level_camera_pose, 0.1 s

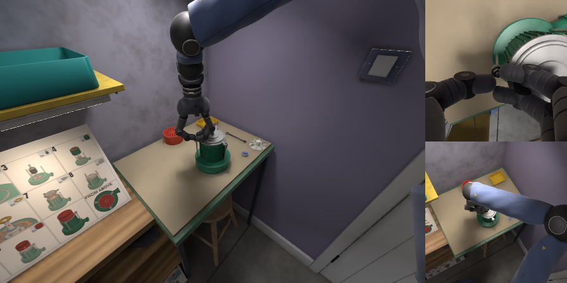R -65 370 520, 0 100 0, 95 -1 32, 0, tips 0 -12 158, 15 13 162, -15 7 158. Base. Head -8 36. Camera 534, 0 59 80, 100 0 0
R484593380500600500595499532000t500500500i500500500m500500500 B500500500 E500500

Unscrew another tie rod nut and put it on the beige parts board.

R485593380500600500573500568000t500503498i500493496
